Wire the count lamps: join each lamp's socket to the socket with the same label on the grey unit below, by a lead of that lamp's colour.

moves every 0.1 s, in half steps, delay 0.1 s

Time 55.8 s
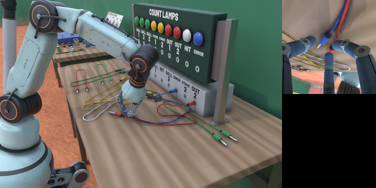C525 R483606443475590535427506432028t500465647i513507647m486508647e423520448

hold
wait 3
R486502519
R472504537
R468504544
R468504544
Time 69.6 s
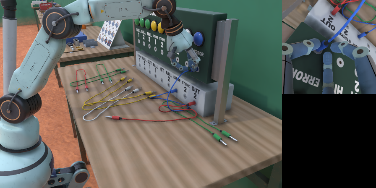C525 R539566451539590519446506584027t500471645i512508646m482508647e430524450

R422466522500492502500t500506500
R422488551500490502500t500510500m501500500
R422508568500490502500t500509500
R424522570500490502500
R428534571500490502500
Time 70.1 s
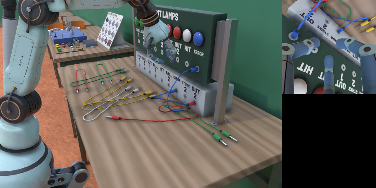C525 R518560459538590522441506580033t500474646i520511646m479512647e409513456

R428540571500492502500
R431544567500494502500
R433546566502492500500
R433550566502492500500
R434554564500492502500
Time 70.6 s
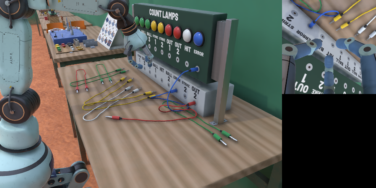C525 R499571478536590524435506576031t500477647i520511647m479512646e390508458

R438560561500492502500
R441566559500490500500
R448574554500490500500
R462578547502490502500
R486576536502492502500
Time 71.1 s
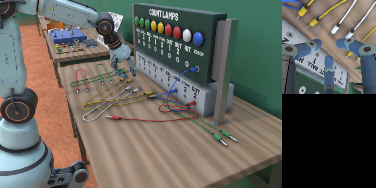C525 R482589495534590526429506570031t500477647i520511647m479512646e382507453

R507568526
R515550515
R515534507
R509516504
hold
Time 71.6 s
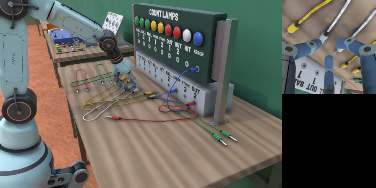C525 R483605501532590528427505568031t500477647i520511647m479512646e391508456

hold
hold
Rt500488500i492495500m508496500
Rt500487500
hold
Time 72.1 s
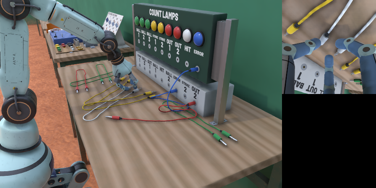C525 R483606502532590528427505568030t500471647i517510647m482511647e391509456

Rt500496500m503498500
hold
Ri499500500
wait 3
R502514500500498500500t500505500i496498500m504497500
R504526503
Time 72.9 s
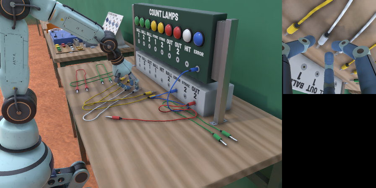C525 R483606502532590528426505568027t500464647i512507647m487508647e391509456

R504530503t500505500i496497500m505497500
R502526500t500505500i495497500m505497500
R500514500t500505500i495497500m505497500
Rt500505500m505497500
Rt500505500
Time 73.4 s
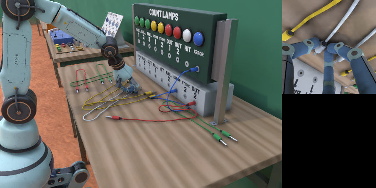C525 R483611502532590529426505567011t500473647i504502646m491504648e395509457

Rt500505500
Rt500507497i492496495m513494492
Rt500522489i474485478m531484475
Rt500534478i462478457m543477453
Rt500537474i460477449m544477445
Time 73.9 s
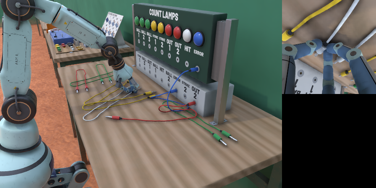C525 R484612502532590528426505567005t500478646i503501646m493501647e395509457

R498500500t500536475m544477446
R493488496t500535476
R485470493t500532479i462478454m543478450
R476450489t500524485i466479460m542482455
R474434486500504500500t500519489i472480465
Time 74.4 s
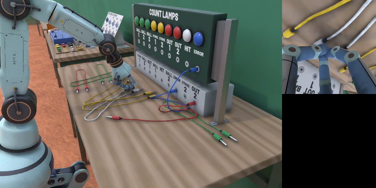C525 R481607501532590528426505567003t500490639i494501641m492491645e392509456

R488438489500512500500t500491507i509501505m505511501
R503466496500512500500
R506490501t500494506m505510501
Rt500499503
Rt500504501
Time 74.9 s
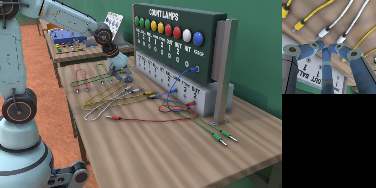C525 R479597499534590527431505572005t500482646i505505647m493499647e384507453

Rt500505500
Rt500488500i506502499m493508500
Rt500479500
hold
Ri503502500
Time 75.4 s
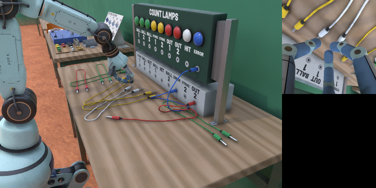C525 R479597499534590527430505572019t500471647i510505647m489506647e384507453

Rm499501500
hold
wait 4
R504504503500504500500
R507510506500508500500
R511518508500512500500
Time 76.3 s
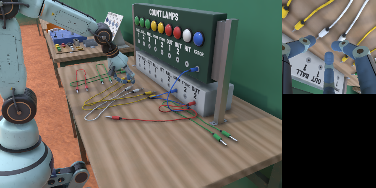C525 R480597499534590526431505572026t500465647i512507647m487508647e384507453

R514526511500514500500
R514528511500514500500
R512524509500514500500
R509518506500510500500
R505512505500506500500
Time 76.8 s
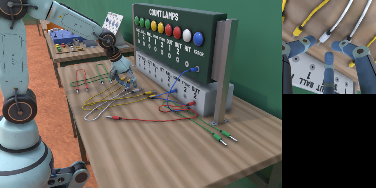C525 R483603502537590522441505580026t500465647i512507647m487508647e390508455

hold
R500502500
hold
hold
R502514502498504500500t500506500i496497500m505497500
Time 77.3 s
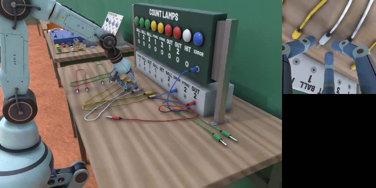C525 R484605502538590521443505582026t500465647i512507647m487508647e391508455

R502530502
R502534502500502500500t500506500i495497500m505497500
R500528500t500506500i495497500m506497500
R500516500t500506500i495498500m505497500
R500506500t500506500i498499501m505497499
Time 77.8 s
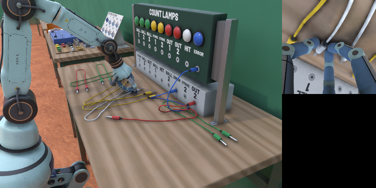C525 R484612503538590520445505583011t500473647i504502645m491505648e394509457

Rt500506500
Rt500509496i492495494m515493491
Rt500524488i474485477m532483473
Rt500536476i463478456m543476451
Rt500537473i461478450m544477445
Rt500537474i461478451m544477446
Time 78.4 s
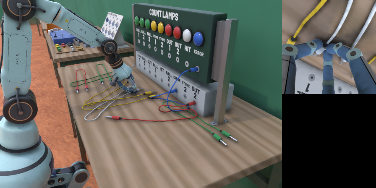C525 R484612503538590519445506583005t500478646i502501645m493501647e395509457

Rt500536475i462478452m545478446
Rt500535477
R500500502
R500484502
R500462500
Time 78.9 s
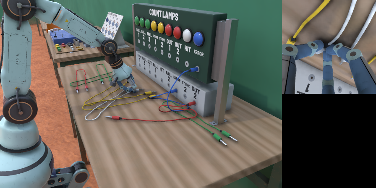C525 R484612503538590519445506583003t500480645i501502644m493501647e395509457

R502434498500502500500t500529481i465479460m542479454
R508420500500504500500t500524486i470482469m538481464
R525428497500508500500i470482471m537482465
R542458494500512502500
R539506498500510502500i470482470
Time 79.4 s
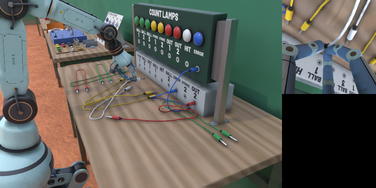C525 R486596502539590518447506585003t500481644i501502644m492501648e390508455

R526548503500506500500
R513552505
R507536504
R504518501
hold
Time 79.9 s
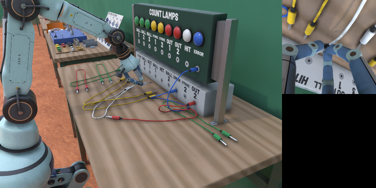C525 R493603503539591516452505587003t500481644i501502645m492501648e398510458

R500502500
hold
R502500502
R513498507503496495500
R528498514504492491500
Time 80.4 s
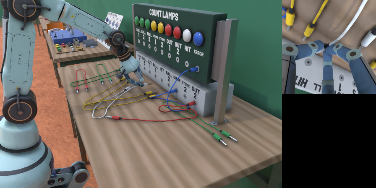C525 R493604503539591516452505587003t500481644i501502645m492501648e398510459

R537498520504490491500
R540496523506490491500
R539498520
R533500517
R526504514
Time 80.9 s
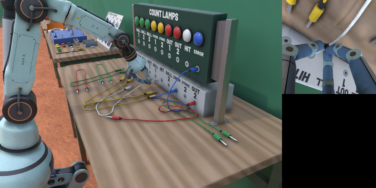C525 R503603508544587523446505584003t500481644i501502645m492501648e404512461

R520504512500500498500
R516502510
R517496508t500526485i469481467m539480462
R515498505t500520489i471483473m536483468
Rt500516492i475484477m532485474
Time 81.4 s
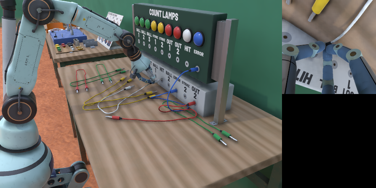C525 R507604511544587522446506584001t500484643i502502645m493501647e408514463

Rt500512494i479487482m527487479
Rt500507497i479491484m526492481
Rt500508497i478490483m527492480
Rt500495505i501504502m504505500
hold
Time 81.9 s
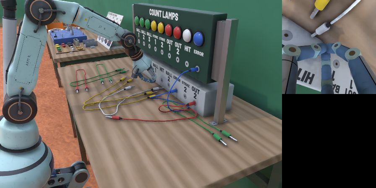C525 R509604511545586523446506584000t500487642i503498645m493497647e409514464

Rt500497504m504505500
Rt500502501
Rt500505500
Rt500481500i506505499m493506499
Rt500478500
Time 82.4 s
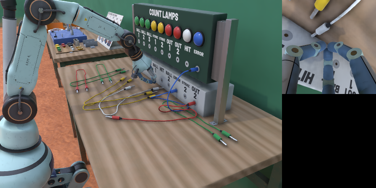C525 R509604511545586523446506584002t500486646i506502647m493502648e409514464

Rm494505499
hold
hold
hold
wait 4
R500498498500506502500
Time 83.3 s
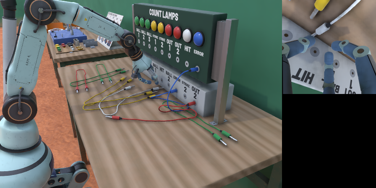C525 R509604511545586523446506584027t500464646i512507646m487508647e409514464

R499498494497512504500
R498500489497518505500
R498502489496524507500
R498504489496524507500
R498504491497522505500
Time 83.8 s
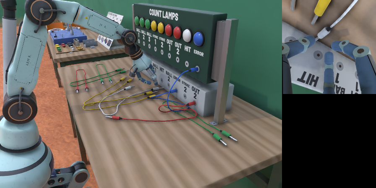C525 R508604509544589516457505590027t500464646i512507646m487508647e409515464

R499504494497518504500
R501504496499512504500
hold
hold
hold
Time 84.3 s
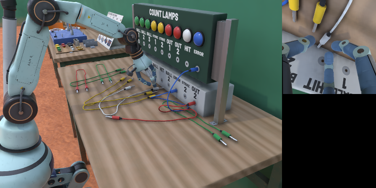C525 R508605507542591508470505595027t500464646i512507646m487508647e411515465

R504514509
R509526514500502500500
R508530512
R503528505
R500520500
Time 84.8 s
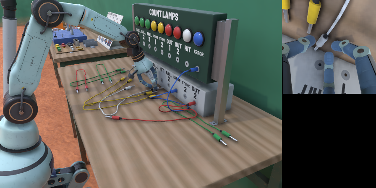C525 R509609510542591508471505595027t500464646i512507646m487508647e414517467

R500512498
Ri504501503
Ri508502505
R502506500i511503506
Ri514503507
R500508498t500505500i499499502m505497500
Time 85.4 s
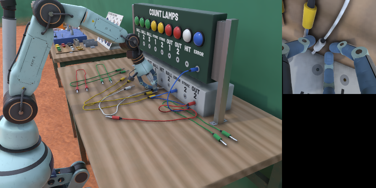C525 R509611510542590508471505595024t500464646i508505645m487508647e414517468

R501508494
R502508490t500505500i498498501m505497499
Rt500505500i499498502m506497499
Rt500504500m506497499
Rt500505500
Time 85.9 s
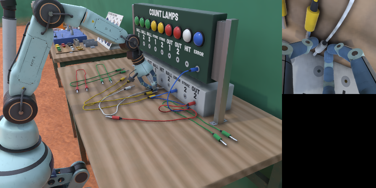C525 R509612509542590508470505595013t500471646i503503645m490505648e414517467

Rt500505500
Rt500505500m506498498
Rt500501500i501499500
Rt500515493i483489486m524488483
Rt500529483i468481467m539479463
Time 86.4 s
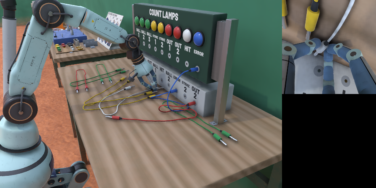C525 R509612509542590508471505595009t500475647i503502646m491504649e414517467

Rt500538474i461477449m545476445
Rt500536476i461478451m544478447
R498500500
R493488496i462478453
R485470493t500532479i464479456m542480451
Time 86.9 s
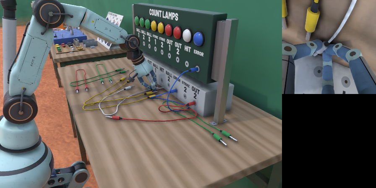C525 R509612508542591508470505595004t500479644i501501644m493500647e414517467

R476446489t500527484i468481465m539482461
R466428487t500524487i470483471m536483467
R462418484500498500500
R459418481500496500500t500526485i469482467m538482463
R453442482500488502500t500530482i466480461m541480457
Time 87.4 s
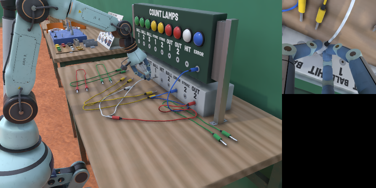C525 R501594505542590509470505595004t500478644i501501644m492501647e403512462

R446474483500480502500t500533479i463478455m543479450
R454512486500476500500i463479456m543479451
R467542491500476500500t500527484i467481465m539482461
R494556501500486502500t500524487i471483470m536483466
R517558508
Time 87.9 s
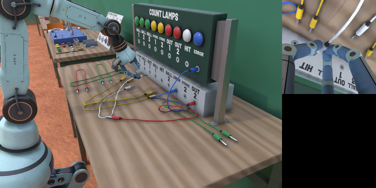C525 R490595501540590516453505588004t500479644i501501644m492500647e391508455

R521548508
R515530507
R507514504
hold
hold
